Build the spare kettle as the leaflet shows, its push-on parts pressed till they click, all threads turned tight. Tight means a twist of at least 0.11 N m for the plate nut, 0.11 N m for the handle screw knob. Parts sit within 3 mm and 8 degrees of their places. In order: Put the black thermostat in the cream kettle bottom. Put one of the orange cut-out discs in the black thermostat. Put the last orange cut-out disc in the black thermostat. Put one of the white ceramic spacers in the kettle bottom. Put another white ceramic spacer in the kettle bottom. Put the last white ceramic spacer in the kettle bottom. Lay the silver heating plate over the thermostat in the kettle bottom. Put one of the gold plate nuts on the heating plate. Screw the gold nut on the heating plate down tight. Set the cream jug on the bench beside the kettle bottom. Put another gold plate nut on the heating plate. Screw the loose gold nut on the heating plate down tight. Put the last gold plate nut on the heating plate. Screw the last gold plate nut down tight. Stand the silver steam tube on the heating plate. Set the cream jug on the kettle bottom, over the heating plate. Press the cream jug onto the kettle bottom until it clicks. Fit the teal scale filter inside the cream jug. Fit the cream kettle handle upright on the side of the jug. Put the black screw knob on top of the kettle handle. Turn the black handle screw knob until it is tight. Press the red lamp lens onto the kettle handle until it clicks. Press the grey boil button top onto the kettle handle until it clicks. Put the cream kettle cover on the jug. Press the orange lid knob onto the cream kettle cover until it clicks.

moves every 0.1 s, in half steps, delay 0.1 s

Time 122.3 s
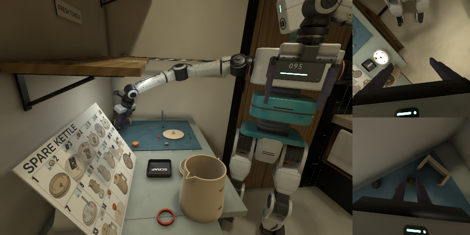C521 R418612495462590522551500586031e509525506 L591534380500600500591500460128e664483374

R500502500
hold
hold
R500498500
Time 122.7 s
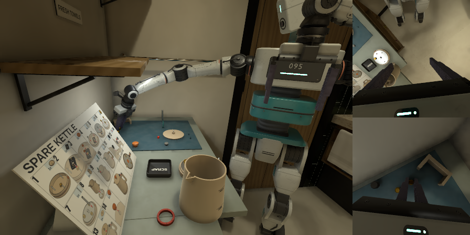C521 R418612495462590522551500586018e509526506 L591534380500600500591500460128e664483374

R500488500
R502474498500496500500
R511460489500488500500
R527456477498478500500
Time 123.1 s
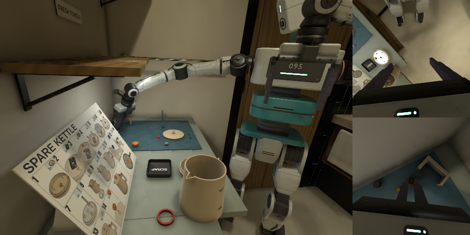C521 R418608495462590521548500587018e509524507 L591534380500600500591500460128e664483374

R554468457498468500500
R579484440500462500500
R595494429500458498500
R598496423500454496500
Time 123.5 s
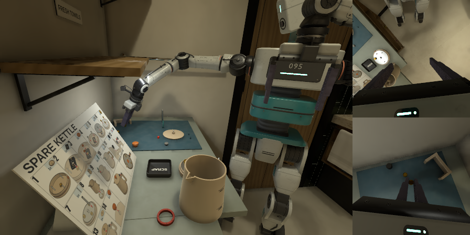C521 R431602484457589511525500597018e512510519 L591534380500600500591500460128e664483374

R600496423500454498500
R602496421500454498500
R602494421500454498500
R600494421500452498500
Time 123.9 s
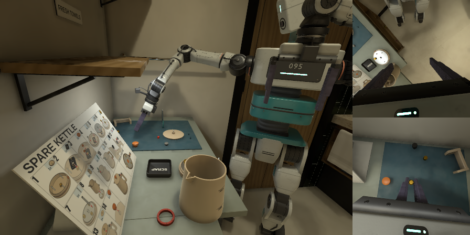C521 R453601468456590496491500600018e515500524 L591534380500600500591500460128e664483374

R602494421500452498500e504496508
R602494421498454498500
R602494421498454498500
R602494423500454500500
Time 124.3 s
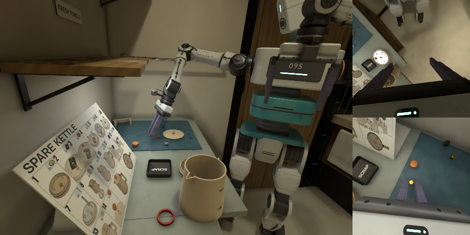C521 R473600453460590483461500592018e516498525 L591534380500600500591500460128e664483374

R602494423500454500500
R604494423500454498500
R604494425500454498500
R602494425500454500500
